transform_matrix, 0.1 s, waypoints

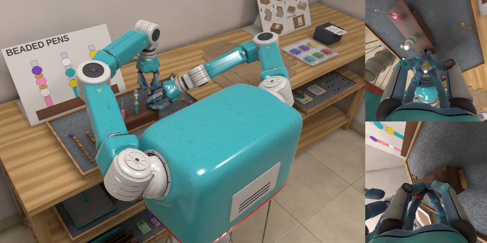R 459 -84 101, 48 69 -54, -80 9 -59, 11, tips 0 -10 123, 12 0 124, 0 14 124, -13 0 123. L 462 -79 178, 0 -1 -100, 99 12 0, 21, tips 0 17 123, 17 0 123, 0 -17 124, -17 0 123. Base. Camera -418 564 930, 56 -52 -65, -65 -76 6
right matrix: 0.361 -0.800 0.479 0.459 -0.714 0.094 0.694 -0.084 -0.600 -0.593 -0.537 0.101; gripper: 0.011; thumb: 0.000 -0.010 0.123; index: 0.012 0.000 0.124; middle: 0.000 0.014 0.124; ring: -0.013 0.000 0.123
left matrix: -0.123 0.992 -0.002 0.462 0.992 0.123 -0.013 -0.079 -0.013 -0.004 -1.000 0.178; gripper: 0.021; thumb: 0.000 0.017 0.123; index: 0.017 0.000 0.123; middle: 0.000 -0.017 0.124; ring: -0.017 0.000 0.123
base: 0.000 0.000 0.000

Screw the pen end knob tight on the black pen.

right matrix: 0.361 -0.799 0.480 0.459 -0.713 0.095 0.695 -0.084 -0.601 -0.593 -0.536 0.101; gripper: 0.000; thumb: 0.000 -0.003 0.119; index: 0.000 0.002 0.118; middle: 0.002 0.002 0.118; ring: -0.003 0.003 0.118
left matrix: -0.693 0.721 -0.008 0.462 0.721 0.693 -0.015 -0.079 -0.006 -0.016 -1.000 0.178; thumb: 0.000 0.018 0.123; index: 0.018 0.000 0.123
